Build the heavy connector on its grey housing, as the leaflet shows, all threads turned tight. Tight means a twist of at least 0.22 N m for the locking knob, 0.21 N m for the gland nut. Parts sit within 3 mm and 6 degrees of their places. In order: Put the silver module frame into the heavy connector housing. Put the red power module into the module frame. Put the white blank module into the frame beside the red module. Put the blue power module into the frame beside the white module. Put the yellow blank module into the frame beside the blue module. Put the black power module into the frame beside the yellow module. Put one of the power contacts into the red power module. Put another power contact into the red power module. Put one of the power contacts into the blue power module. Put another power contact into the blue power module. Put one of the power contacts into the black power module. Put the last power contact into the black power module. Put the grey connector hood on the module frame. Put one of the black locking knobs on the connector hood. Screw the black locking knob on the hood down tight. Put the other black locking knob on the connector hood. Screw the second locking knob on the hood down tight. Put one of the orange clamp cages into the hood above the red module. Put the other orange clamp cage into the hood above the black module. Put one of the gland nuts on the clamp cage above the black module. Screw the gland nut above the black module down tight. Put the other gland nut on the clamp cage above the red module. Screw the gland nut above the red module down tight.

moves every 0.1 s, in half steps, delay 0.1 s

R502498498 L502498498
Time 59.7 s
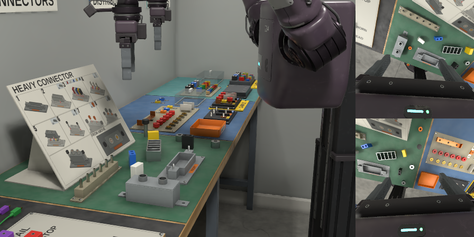C515 R487537609500600500496500600110e555464643 L474543509500600500496500600110e536467465

B501503495
B503512482
L504500498 B506523464
B508533449
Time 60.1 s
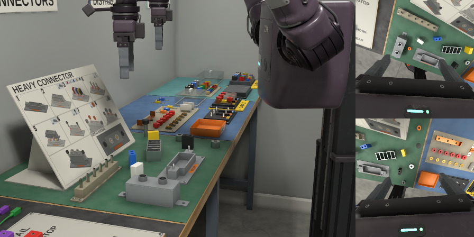C515 R488537611500600500500500600110e557464642 L472543511500600499500501600110e534466464

B510539440
R503498494 B511541437
B511539439
B510534447
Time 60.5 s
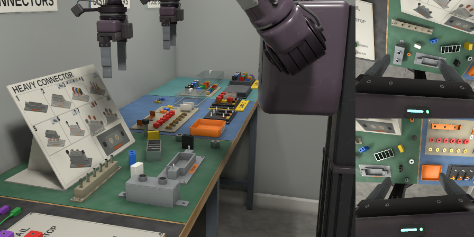C515 R498536611500600500518500598110e570464631 L463543516500600500518500598110e517467460

B507525460
L503498503 B504514476
hold
hold
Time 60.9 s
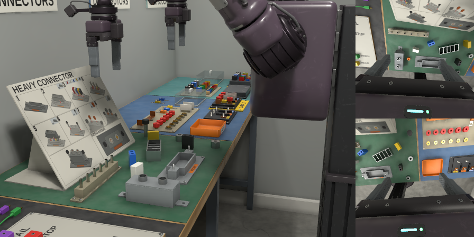C515 R502537612500600500528500596110e578464622 L458544520500600500528500596110e504467459

hold
hold
hold
hold
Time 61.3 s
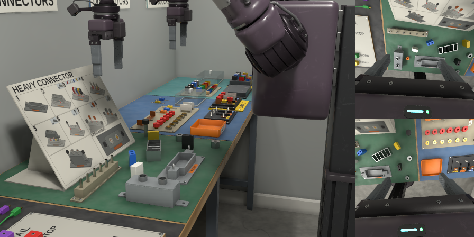C515 R503537613500600500528500596110e579464623 L459543522500600500528500596110e504466459

hold
hold
hold
hold
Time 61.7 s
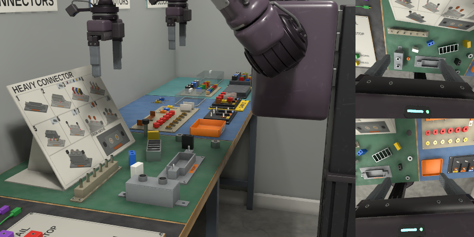C515 R503537612500600500528500596110e578464623 L459543521500600500528500596110e504467459

hold
R502498499
R504496500
R506492504499502503500
R509488507498502505500
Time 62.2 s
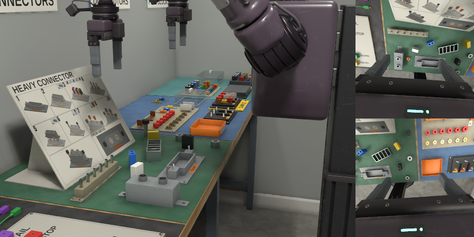C515 R503536613500600500528500596110e579464623 L459543521500600500528500596110e504467459

R512486510496502506500e519500504
R514486514496502506500e522500502
R514484514497502508500e525504503
R516482515495502508500e528506506
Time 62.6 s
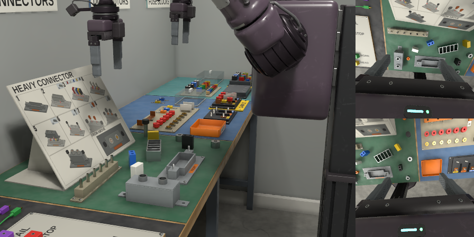C515 R505534616495600497530505595110e584465624 L459543521500600500528500596110e504466459

R519480516493500509500e531508509
R519480516491500510500e536512510
R522480517492500512500e538516509
R524480517490500512500e543520511
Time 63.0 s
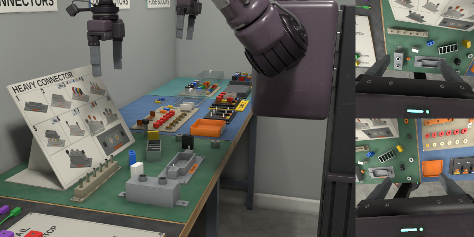C515 R509530620488599490530513595110e593467626 L459543521500600500528500596110e504466459

R524482512488500513500e544522513
R523482510489498515500e544526513
R522484507487496516500e542532514
R520486503486494518500e541538517
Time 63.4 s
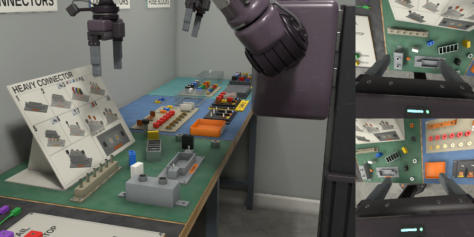C515 R514526624477595481526525593110e604473629 L459543521500600500528500596110e504466459

R519488499486492518500e539542517
R517488494486488518500e534546517
R515490488484486521500e531552518
R511490483484484521500e527554520
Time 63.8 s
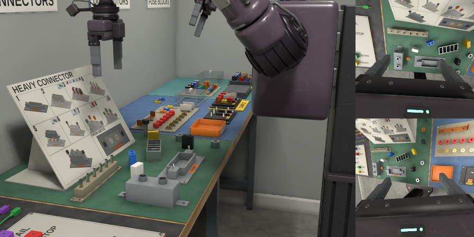C515 R517523624465588468515539591110e613483633 L459543521500600500528500596110e504467459

R507490478484482521500e519556521
R502490471485480523500e510558522
R500490466485476523500e504558522
R496492463485476523500
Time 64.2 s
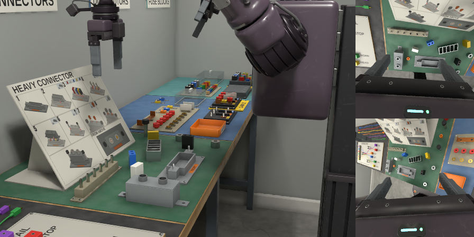C515 R518521618456575450490552585110e618500639 L459543521500600500528500596110e504467459

R491496460487476522500
R486502458488474520500e473556525
R480514458489476515500e461556528
R472524459492478512500e452548525
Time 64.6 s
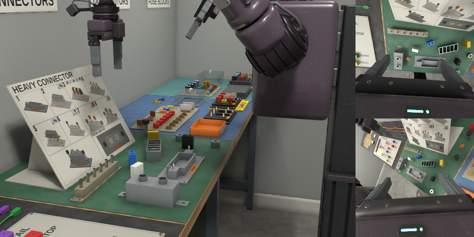C515 R515522611456563436469556577110e616509642 L459543521500600500528500596110e504467459

R468532456494478507500e443540524
R465540453497480503500
R465544453500482500500e440528517
R468544450504482499500e439516513
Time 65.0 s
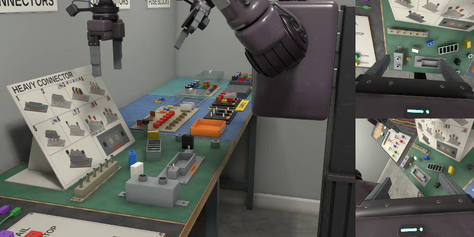C515 R507530602465559427455557568110e604519647 L459543521500600500528500596110e504467459

R470542449506482500500e437506509
R474544450510482498500e436500507
R477546451513482495500e437486503
R480544454518482495500e434482502
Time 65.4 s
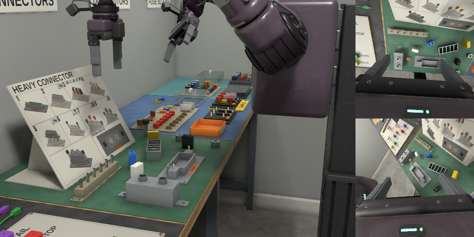C515 R500541590478564427446554564110e588519650 L459543521500600500528500596110e504466459

R482544460520482497500e435476497
R487546466522482496500e440468495
R493546477525484497500e450464491
R494542485526486496500e453460490
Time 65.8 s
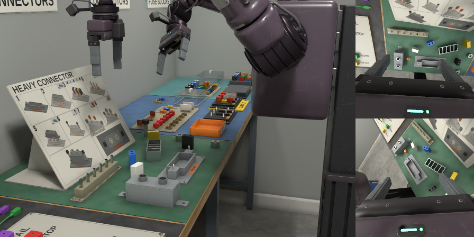C515 R497550583488575435439546564110e578515649 L459543521500600500528500596110e504466459

R495540493526488496500e456458487
R497538503527490498500e464456484
R498534511529490497500e468452482
R499530520529492497500e469454480
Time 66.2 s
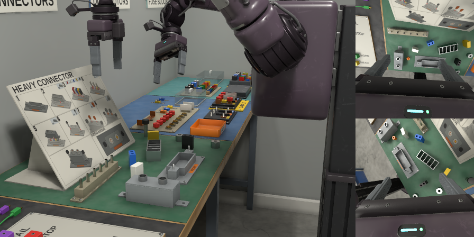C515 R496559583495587451434534567110e570506646 L459543521500600500528500596110e504466459

R499526526527494498500e475456480
R501522532527496498500e481456479
R503516535527496498500e483456479
R502512538525498499500e485460478
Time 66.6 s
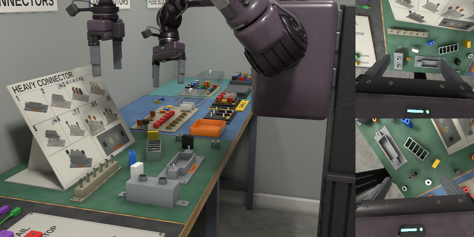C515 R495565590499595470431521569110e565496642 L459543521500600500528500596110e504466459

R502508538523498500500e490464478
R502506538521498498500e492466479
R504502537519500499500e493468481
R505500535517500500500e494472483
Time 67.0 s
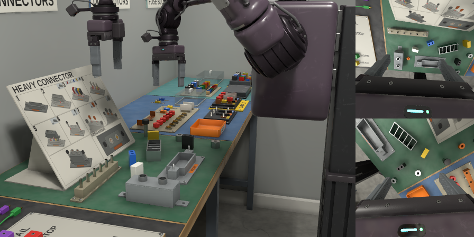C515 R495567599500599486430510571110e564488638 L459543521500600500528500596110e504467459

R503498531515500501500e494478485
R503496525513502499500e494482485
R503496520511502500500e495484487
R503498514508500499500
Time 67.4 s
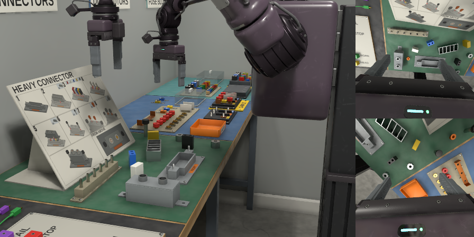C515 R496567606500600498431502572110e564482635 L459543521500600500528500596110e504467459

R503498507
R503498503502500499500
hold
hold
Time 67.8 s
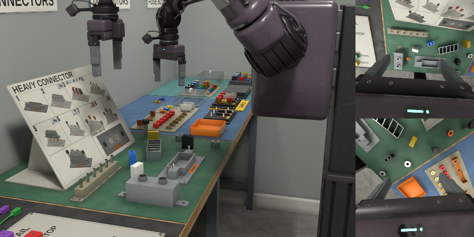C515 R496567608500600500431501572110e564481634 L459543521500600500528500596110e504466459

R501498497
hold
R499498492501496502460 L503500492
R497498482501490502460 L506504483500502500500
R494508468500482500460 L508516471500506500500
R490524452500474500500 L510534460500508500500
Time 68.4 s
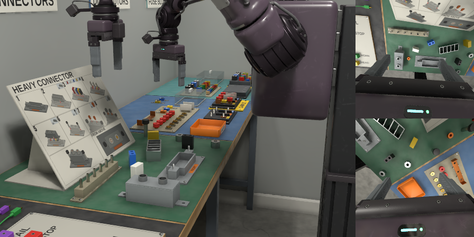C515 R495567606500600500428500570110e563481634 L459544520500600500529500596110e504467458

R483542440500468500460e450500476 L513552450500508500500
R482556432500462500500e441506473 L513566444500510500500
R482562430500460500500e433528481 L514574441502510499500
R482564432501460502500 L516576442502510499500
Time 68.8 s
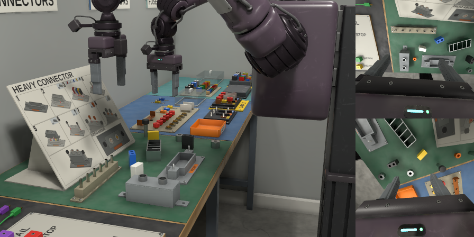C515 R492576594500600500414500550068e554481629 L462555510500600499535501594110e502471447

R482564432501460502500 L517576444500510500500
R482564432498460501500 L515576445500510500500e486548452
R485562437498462501500 L515570449500508500500e485556454
R486554447501468502500 L513562455501508502500e489554459
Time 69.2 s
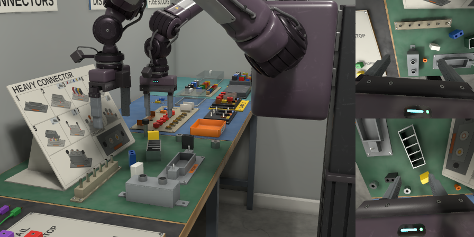C515 R487590579500600500402500522062e539488622 L465572497500600500542500591110e500480435

R490544457501474502500 L512550463499506503500e493540471
R493534466498480501500 L511538472498506501500
R496524478498486501500 L508526482
R498514488501492502500 L505516492500502500500
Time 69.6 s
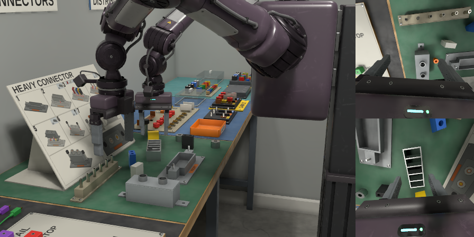C515 R484601568500600500400500499062e529493614 L467585488500600500547500588110e500490426

R500506496501496502500 L505508496e494514496
hold
hold
hold
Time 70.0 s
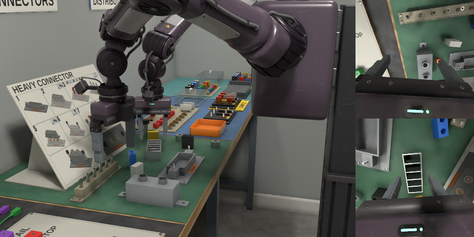C515 R484603567499600500400499496062e528493613 L467587487500600500548500588110e499492425

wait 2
R503498503 L503496503
hold
R505498502
hold
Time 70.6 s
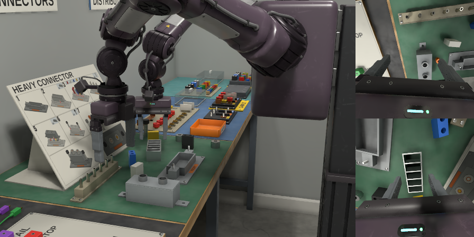C515 R484603567499600500400499496062e528493613 L467586488500600500548500588110e499491425

R503498501
R503500501
R503512501
R503526501499500498500
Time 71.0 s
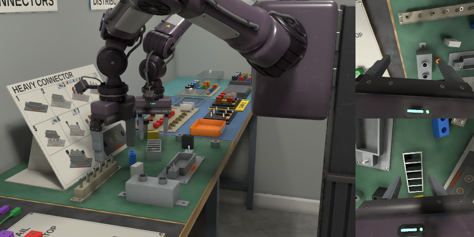C515 R484603567499600500400499497062e528493614 L467586488500600500548500588110e499491425

R503530501
R503524501e491528504
R504516500e494526507
R503508501e498516507
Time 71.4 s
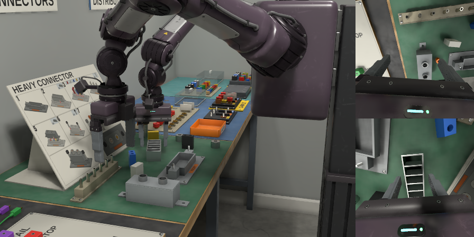C515 R484609567500600500400500497062e526498614 L467586488500600500548500588110e499491425

Re499508503
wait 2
R503498501500500500460
R503500501500500500460
R503500501500500500460
hold
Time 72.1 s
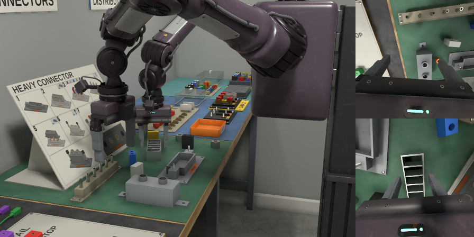C515 R484610567500600500400500497062e526500614 L467586488500600500548500588110e499492425

R503498501
R503498501500500500460
R503498501500500500460
R503498501500500500490
R503498501501500502490
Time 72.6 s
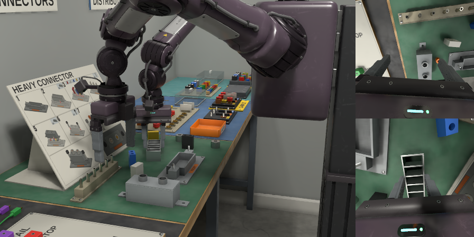C515 R484610567500600500400500497043e526500614 L467586488500600500548500588110e499492425

R503498501501500502490
hold
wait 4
R507490495500502500500
R512478487499506498500
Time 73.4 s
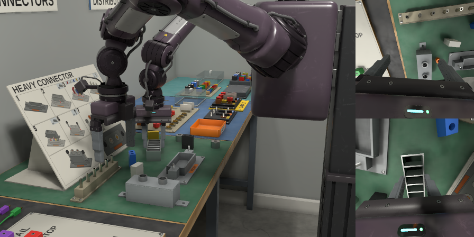C515 R484610568500600500400500497043e526500615 L467586488500600500548500588110e499492425

R522468472499510496500
R532464460497512497500
R540460448496516495500
R547456439497518493500
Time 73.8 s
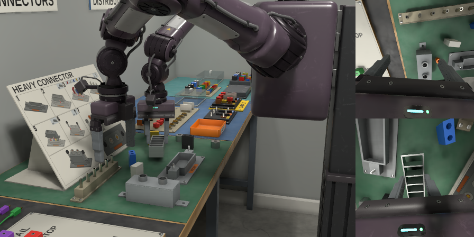C515 R490603560502600499400502505043e527497614 L467586488500600500548500588110e499492425

R552456433497520493500
R551462431495520493500e492488479
R547476437495518493500
R542490448496516495500
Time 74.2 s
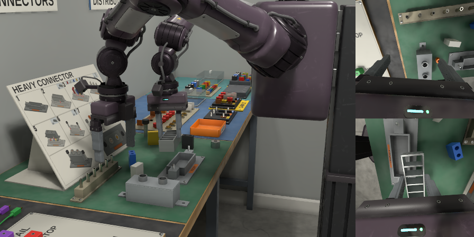C515 R500594545507600495402507520043e525495609 L467586488500600500548500588110e499492425

R531508463497512497500
R519520478497508499500
R511520489
R504512499
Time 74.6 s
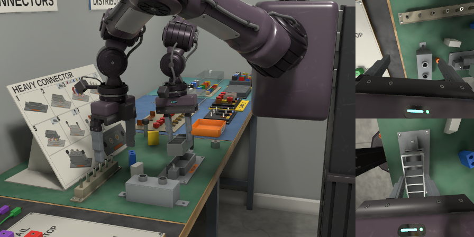C515 R505596538508599493404510527043e523497607 L467586488500600500548500588110e499492425

R503504501
hold
R503498501500500500500
hold
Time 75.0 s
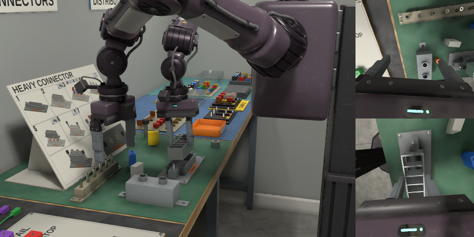C515 R506598538508599493404510528043e522499607 L467586488500600500548500588110e499492425

R503500501
R503508503
R503514503
R503512501
R503510501
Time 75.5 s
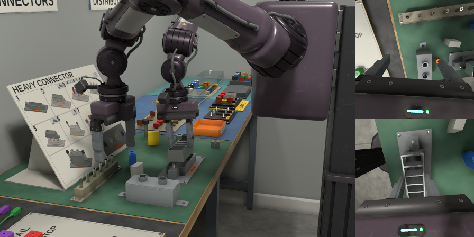C515 R506600538509599493404510528043e522500607 L467586488500600500548500588110e499492425

R503506501
R503502501
R500500506
R499500509
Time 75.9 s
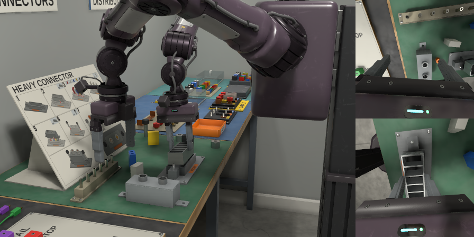C515 R506602538509599493404510528043e521501607 L467586488500600500548500588110e499492425

R500502506
R501504504503502503500
R501504502505500507500
R503504501505500507500
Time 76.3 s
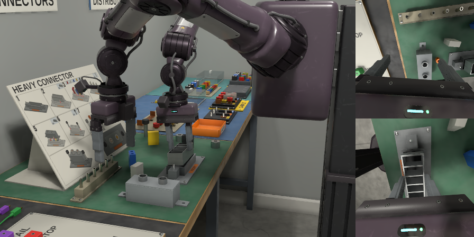C515 R506603539507600494404509528043e521501606 L467586488500600500548500588110e499492425

R503506501507500508500
R504508499507500508500
R502504499504500505500
hold
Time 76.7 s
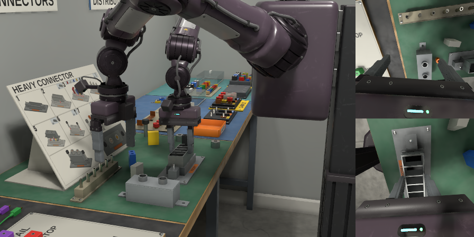C515 R506604538503600498404503528043e520501604 L467586488500600500548500588110e499491425

hold
R503512501501500504500
R504524500502500506500
R504520499
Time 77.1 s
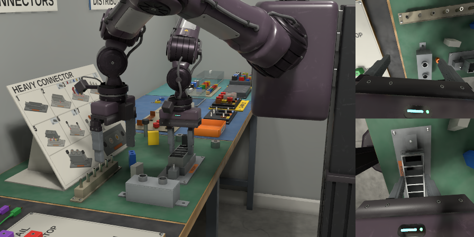C515 R506605538502600499404502528043e519502603 L467586488500600500548500588110e499491425

R502510499
hold
hold
hold
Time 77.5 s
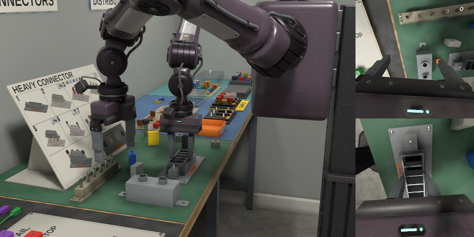C515 R506608538500600500404500528043e518503602 L467586488500600500548500588110e499492425

R503500501500500500511 L503498501
hold
hold
hold
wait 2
